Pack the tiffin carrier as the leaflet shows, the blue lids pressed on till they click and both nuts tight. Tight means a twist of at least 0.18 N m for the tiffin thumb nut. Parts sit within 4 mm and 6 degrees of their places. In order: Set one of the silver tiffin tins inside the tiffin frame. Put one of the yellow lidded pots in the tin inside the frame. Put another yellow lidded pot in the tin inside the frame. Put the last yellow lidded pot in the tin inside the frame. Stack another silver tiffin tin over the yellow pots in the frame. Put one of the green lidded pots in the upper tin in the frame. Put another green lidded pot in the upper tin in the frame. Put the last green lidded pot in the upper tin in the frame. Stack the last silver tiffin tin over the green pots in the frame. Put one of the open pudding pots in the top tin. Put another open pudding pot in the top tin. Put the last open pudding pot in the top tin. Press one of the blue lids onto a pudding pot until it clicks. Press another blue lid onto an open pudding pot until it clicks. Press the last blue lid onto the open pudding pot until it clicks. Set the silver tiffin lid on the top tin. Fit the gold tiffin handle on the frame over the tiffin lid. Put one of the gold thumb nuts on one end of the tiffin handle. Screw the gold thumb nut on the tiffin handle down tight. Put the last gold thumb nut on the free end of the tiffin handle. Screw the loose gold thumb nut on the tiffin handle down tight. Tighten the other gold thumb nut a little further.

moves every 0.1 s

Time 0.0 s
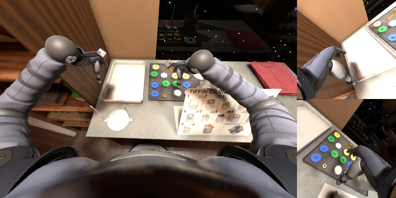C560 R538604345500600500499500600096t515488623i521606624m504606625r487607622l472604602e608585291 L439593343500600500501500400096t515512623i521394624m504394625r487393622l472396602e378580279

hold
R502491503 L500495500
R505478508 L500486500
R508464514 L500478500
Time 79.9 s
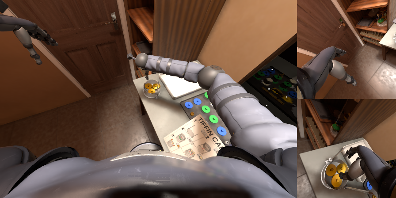C559 R504628378500600501554499584059t515510624i524582625m506584625r490540566l479539559e562572318 L398560340500600500501500400096t515512623i521394624m504394625r487393622l472396602e362554257

R544473515501492499500t500511500i500488500m500488500
R549479513502491499500t500509500i500495500m500493500
R552483509502490499500t500502500i500495500m500495500e551488488
R554486504503488499500t500502500i500498500m500497500e554489483
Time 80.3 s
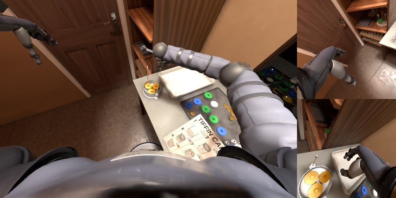C560 R521619383501600503544497590037t515521624i524572625m506573625r490540566l479539559e581567315 L397560340500600500501500400096t515512623i521394624m504394625r487393622l472396602e362554257

R555490500503486500500m500498500e557491476
R555494494503485500500t501511498i499494499m500494498r500500498l500500499e556494470
R554497489504484500500t500503500i500498500m500498500r499500500l500500501e555493464
R553499483504484500500t500500501i500501500m500501500r500500501l500500501
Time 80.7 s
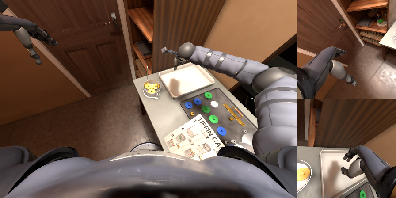C560 R547616381501600508521492597026t516527624i523567625m506568624r490540565l479539559e605564302 L397560340500600500501500400096t515512623i521394624m504394625r487393622l472396602e362554257

R552500478504484500500t499496501m500503501r500500501l500500501
R549501473504483500500
R546502469503483500500
R544502465503484501500
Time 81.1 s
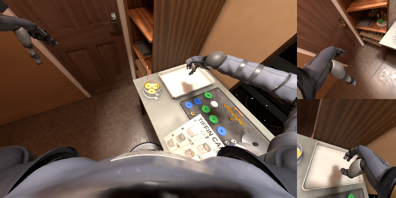C560 R568616371498599514497486599032t515523625i523570625m506570625r490540566l479539560e625561281 L397560340500600500501500400096t515512623i521394624m504394625r487393622l472396602e362554257

R542502463503485501500
R540502460503485501500
R537503458503485502500
R534503458502486502500
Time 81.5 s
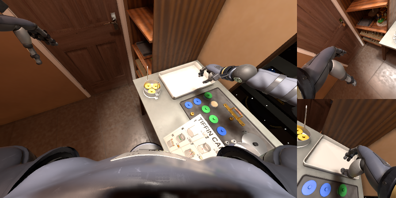C560 R585617354493598518475481595033t515523625i523570625m506571625r490540566l479539560e635554256 L397560340500600500501500400096t515512623i521394624m504394625r487393622l472396602e362554257

R531504459502488501500
R528504461502489501500
R525504462501490501500
R524503464501491501500e499491463 Le501500500
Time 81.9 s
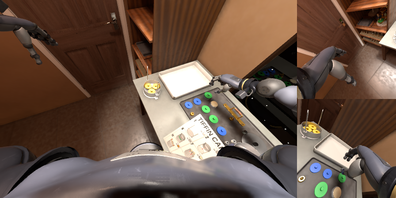C560 R596618339489598519462478590033t515523625i523570625m506571625r490540566l479539560e637547237 L397560340500600500501500400096t515512623i521394624m504394625r487393622l472396602e362554257

R524503461501491501500e497498460
R525504456501490502500e494504455 Le501503502
R525505451501490502500
R523504450502490502500
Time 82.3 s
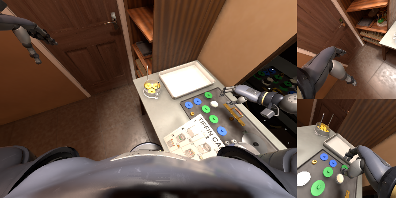C560 R606619321485597519451476584033t515523625i523570625m506571625r490540566l479539560e635548218 L397560340500600500501500400096t515512623i521394624m504394625r487393622l472396602e362554257

R523505449502490502500
R522505449501491501500
R521506449500492501500
R521506449500492501500
